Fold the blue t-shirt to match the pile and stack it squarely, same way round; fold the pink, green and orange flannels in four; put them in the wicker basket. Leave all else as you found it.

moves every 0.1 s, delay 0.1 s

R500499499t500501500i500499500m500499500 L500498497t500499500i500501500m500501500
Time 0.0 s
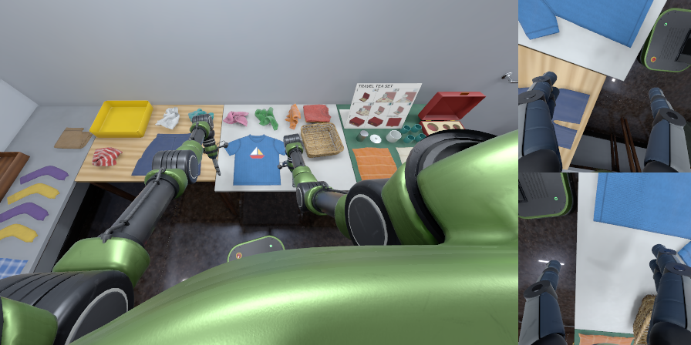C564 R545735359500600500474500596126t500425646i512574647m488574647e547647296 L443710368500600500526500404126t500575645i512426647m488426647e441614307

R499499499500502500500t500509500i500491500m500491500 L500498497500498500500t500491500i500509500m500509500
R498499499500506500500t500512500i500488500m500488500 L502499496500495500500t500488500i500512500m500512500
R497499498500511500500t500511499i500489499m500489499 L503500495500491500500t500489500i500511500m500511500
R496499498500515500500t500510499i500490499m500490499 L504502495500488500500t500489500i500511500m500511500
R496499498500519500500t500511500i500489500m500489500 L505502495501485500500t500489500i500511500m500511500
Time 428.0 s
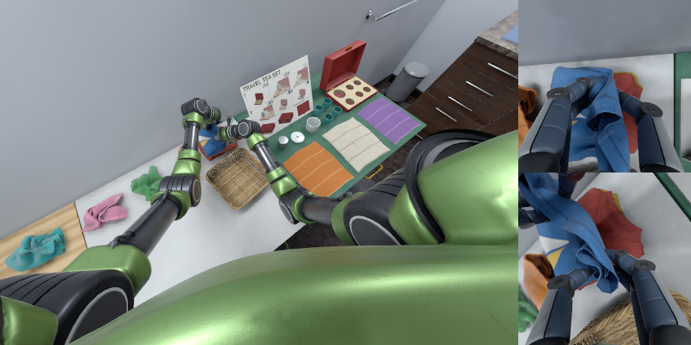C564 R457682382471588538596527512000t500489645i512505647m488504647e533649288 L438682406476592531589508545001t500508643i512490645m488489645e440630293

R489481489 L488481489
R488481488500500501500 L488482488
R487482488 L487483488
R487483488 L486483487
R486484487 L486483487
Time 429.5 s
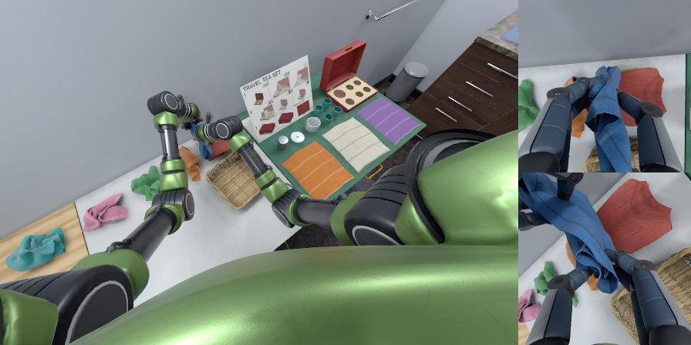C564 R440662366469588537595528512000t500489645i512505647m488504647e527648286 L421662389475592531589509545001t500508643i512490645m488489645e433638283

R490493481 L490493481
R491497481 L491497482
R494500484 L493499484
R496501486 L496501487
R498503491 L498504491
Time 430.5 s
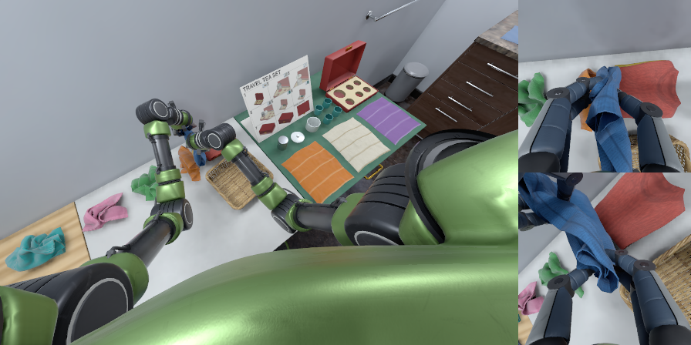C564 R436662358469588537595528512000t500489645i512505647m488504647e527649282 L416662381475592530589509545001t500508643i512490645m488489645e433641278

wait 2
R501500499 L501500499
R501505500 L501504499
R503510500 L503509500
R506512503 L506512503
R509512506 L509513506
R512511510 L512512510
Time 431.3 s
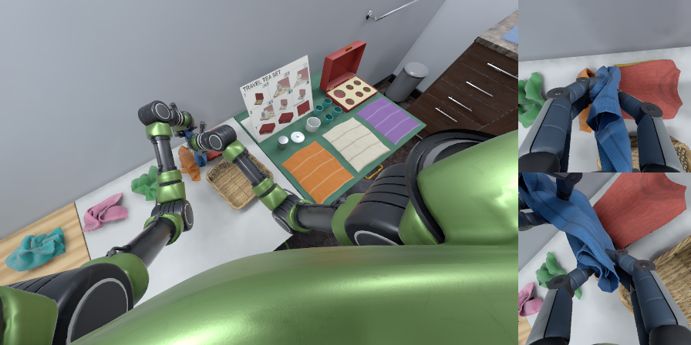C564 R437665358469588537595528512000t500489645i512505647m488504647e528650281 L417665382475592530589509545001t500508643i512490645m488489645e433642277

R513511512 L514511511
R514511512 L514510512
R513510511 L513510512
R513510511 L513509512
R513509511 L514509511
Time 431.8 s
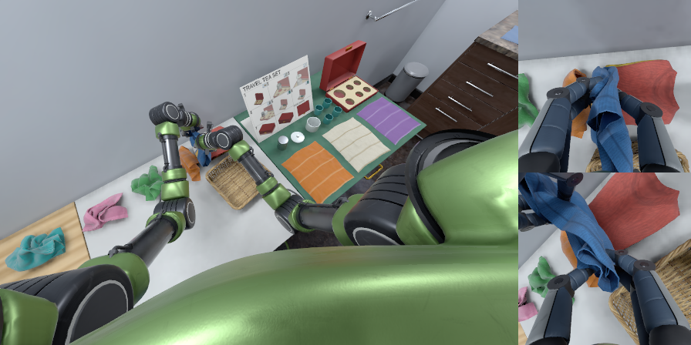C564 R442670363469588537595528512000t500489645i512505647m488504647e530650282 L422670386475592530589509545001t500508643i512490645m488489645e435640280

R514509511 L514509511
R513509511 L514509511
R513510511 L514509512
R513510511501500499500 L513509511
R513510511 L513510511
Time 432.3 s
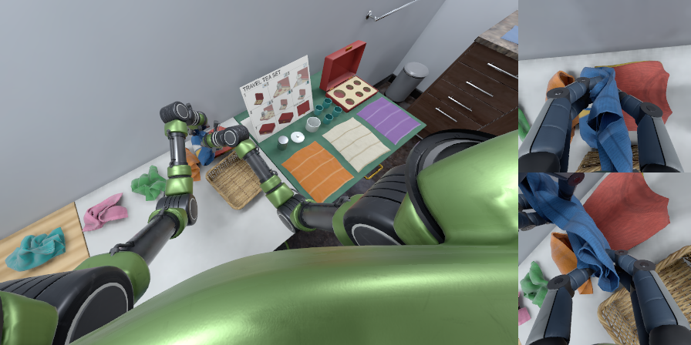C564 R447675368469588537595528512000t500489645i512505647m488504647e532650282 L428675392475592530589509545001t500508643i512490645m488489645e437638283

R512510511 L512510511
R512511511 L513511511
R512511511 L512511511
R512512511 L512511510
R512512510 L511512510
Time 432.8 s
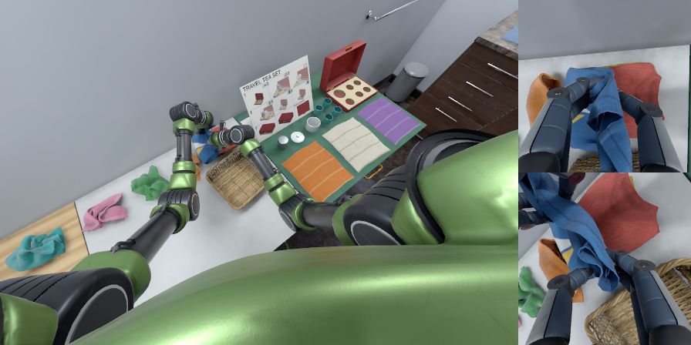C564 R452679373470588538595528512000t500489645i512505647m488504647e534650284 L433679397475592530589509545001t500508643i512490645m488489645e439636286

R511513510 L511512510
R511513509 L511512510
R510513508 L510512509
R510512508 L509512507
R508510506 L508510505
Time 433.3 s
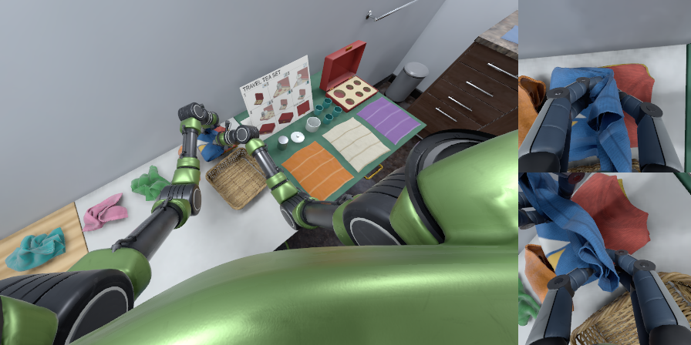C564 R457685377470588538595528512000t500489645i512505647m488504647e535650285 L437685401475592530589509545001t500508643i512490645m488489645e440633290

R506508504 L506508504
L504505502
R502502501
hold
hold
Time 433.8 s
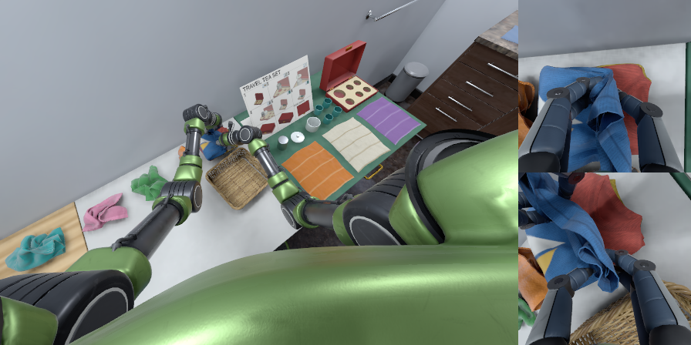C564 R458688379470588538595528512000t500489645i512505647m488504647e535650285 L439688403475592530589509545001t500508643i512490645m488489645e441632291

hold
hold
hold
R499499499
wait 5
R501501500498500502500 L501500500499500502500
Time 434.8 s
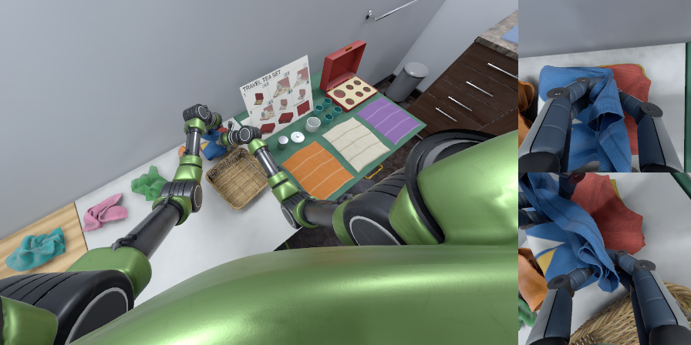C564 R458688379470588538595528512000t500489645i512505647m488504647e535650285 L439688403475592530589509545001t500508643i512490645m488489645e441632291

R502502502497499504500 L502501501497499504500
R503503503496498506500 L503502503496499505500
R503503503496498506500 L503503503495499506500
R503503503495498506500 L503503503495499506500
R503502503495498506500 L503502503496498506500
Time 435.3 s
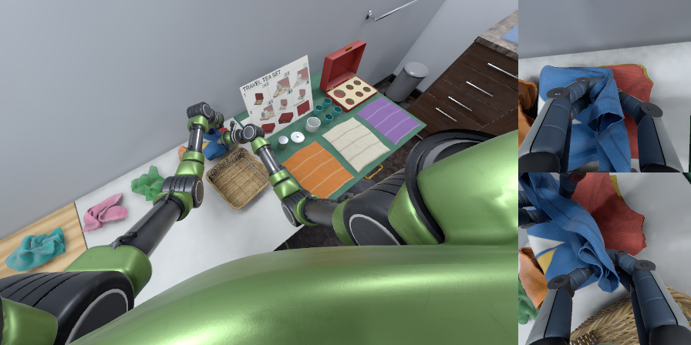C564 R459689380463587532593535512000t500489645i512505647m488504647e535650287 L440689404469592525587518545001t500508643i512490645m488489645e443628295

R502501502 L502501501497499504500
hold
hold
hold
hold
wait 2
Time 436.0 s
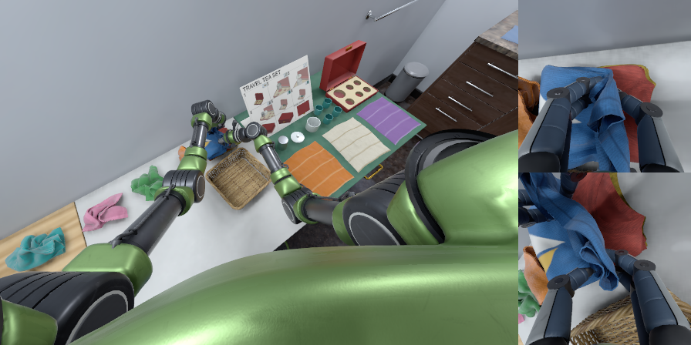C564 R459690381459587529591539512000t500489645i512505647m488504647e536649289 L440690404465591522586522545001t500508643i512490645m488489645e444626298

hold
R502499500t500528484i500478488m500476487 L501499500t500480489i500517492m500518492
R503499501501501499500t500518490i500489493m500488492 L503499501501500499500t500489494i500509495m500510495
R504499502t500499498i500507499m500507498 L504499502t500506501i500495500m500496500
R504498502501501498500t500486500i500519500m500519499 L504498502502500498500t500517503i500486501m500487501
R504498503t500483501i500519500m500521500 L504498503t500518503i500485502m500486502
R504498503502500498500t500485501i500516500m500517500 L504498502501501498500t500514502i500488501m500488501
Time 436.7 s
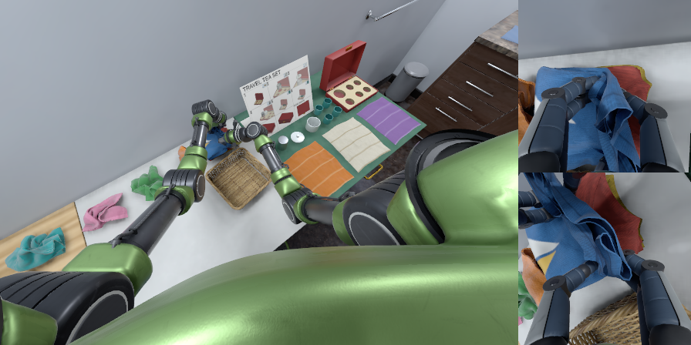C564 R461689382461587531592537512024t500478645i512520646m488519646e536649289 L442689405467591523587520546025t500522645i512480646m488479646e444626298

R504498503t500495500i500506500m500507500 L504498502501501498500t500505500i500495500m500495500
R504498502502500498500i500501500m500501500 L504498502i500499500m500499500
R504498502 L503498502502500498500t500499500m500501500
R504498502501501498500t500508498i500494499m500494499 L504498502t500497500i500502500m500502500
R504498503501501498500t500500501i500500501m500501500 L504498502502500498500t500492498i500505499m500505499
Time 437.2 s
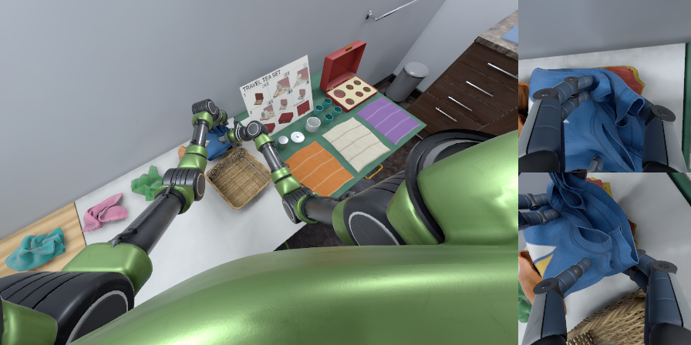C564 R462689383463587532593535513032t500475645i512524646m488524646e536649289 L443689407469592525587517545034t500526645i512475646m488475646e444625298

R503498503502501498500t500505499i500496499m500496499 L504498503t500489497i500508498m500508498
R503498503t500497501i500502501m500502501 L504497503502501498500t500493498i500506499m500506499
R503498503502501499500i500501500 L503497502t500498500i500503500m500503500
L502498501t500501501i500500501
Lm500500501
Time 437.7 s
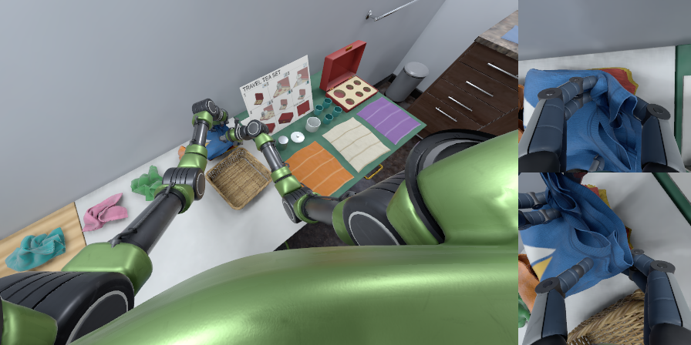C564 R464689385465587535594532512033t500474645i512524647m488524647e536649289 L445688408471592527588514545019t500518644i512482646m488481646e444625299

R501499499 Lt500501501
Lt500501501
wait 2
L500499498
R501499499500500499500 L501499499t500501500i500499500m500499500
R502499500 L502499500501500499500t500504500i500496500m500497500
R503499502501500498500 L504499502501500498500t500507500i500493500m500494500
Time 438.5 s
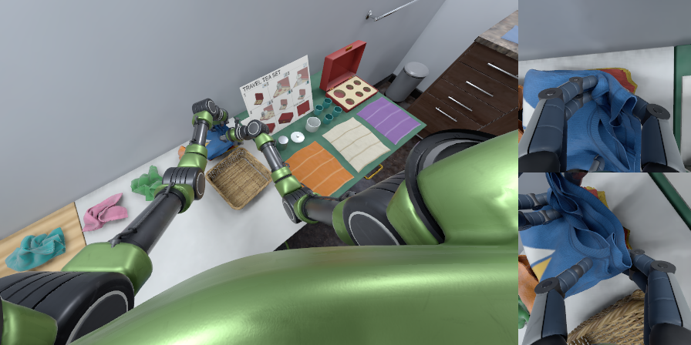C564 R464689385466587535594532512033t500474645i512524646m488525647e536649289 L445688409471592527588514545023t500520645i512481646m488480646e444625299

R504499504502501498500 L505499504502501498500t500507500i500493500m500494500
R506499505502501498500 L506499505502501497500
R507499505503501497500 L507499506503501497500
R508499505503501497500 L507498507503501497500
R508499505503501497500 L508499507503501497500
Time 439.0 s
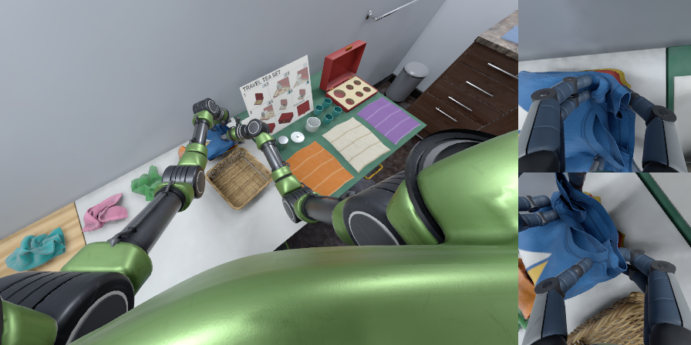C564 R466689387469587537595528512033t500474645i512524646m488525647e536649289 L447689411475592530589510545037t500528645i512473646m488473647e444623300

R508499506503501497500 L508498507503501497500
R508499507502501497500 L508499506503501497500
R508499507502501497500 L508499506503501497500
R508499507502501497500 L508499506502501496500
R508499506503501496500 L508499507502500496500
